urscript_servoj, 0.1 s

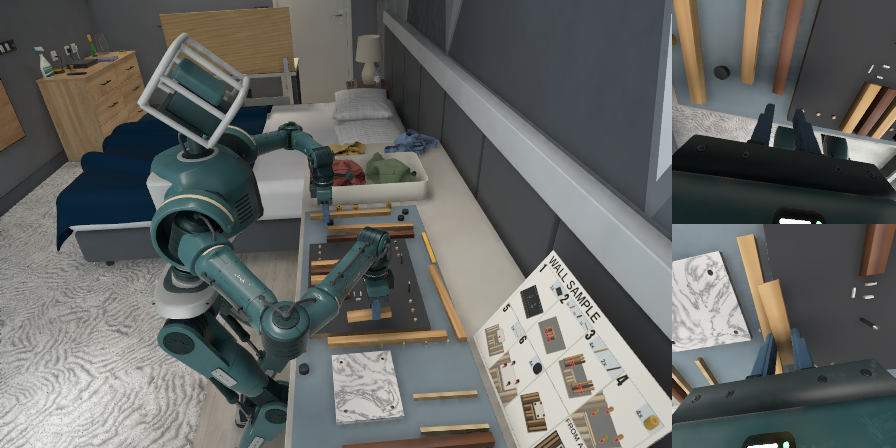R joints 68 49 -72 107 76 -95 50, 443 -218 90, 1 0 -100, -8 100 0, 21. L joints 71 59 -74 132 -98 96 71, 332 206 122, 0 0 -100, -1 -100 0, 27. Torso joints 378. Base. Camera 352 -1030 858, 1 85 -53, 100 -4 -5
servoj([1.1853, 0.8600, -1.2568, 1.8682, 1.3301, -1.6544, 0.8794]) # right
rq_move(206) # right
servoj([1.2402, 1.0220, -1.2918, 2.3063, -1.7023, 1.6813, 1.2413]) # left
rq_move(192) # left
set_torso([0.378])
set_base([0.000, 0.000, 0.0000])

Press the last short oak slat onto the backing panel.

servoj([1.1945, 0.7651, -1.2972, 1.9717, 1.3263, -1.6746, 1.1068]) # right
rq_move(255) # right
servoj([1.2416, 1.0221, -1.2908, 2.3065, -1.7004, 1.6823, 1.2415]) # left
